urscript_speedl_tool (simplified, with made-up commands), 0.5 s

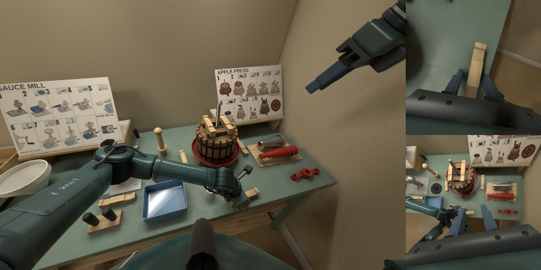R 266 109 313, -24 87 43, 87 0 49, 35. L 159 542 262, 47 87 18, 38 -1 -93, 46. Base. Head 0 40. Camera 564, 0 64 77, 100 0 0

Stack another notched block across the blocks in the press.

right: speedl(in_tool([0.000, 0.000, 0.000, 0.00, 0.00, 0.00]), a=5)
right: rq_move(175)
left: speedl(in_tool([0.000, 0.000, 0.000, 0.00, 0.00, 0.00]), a=5)
left: rq_move(255)
set_base([0.000, 0.000, 0.000])
set_head([0.00, 0.00])
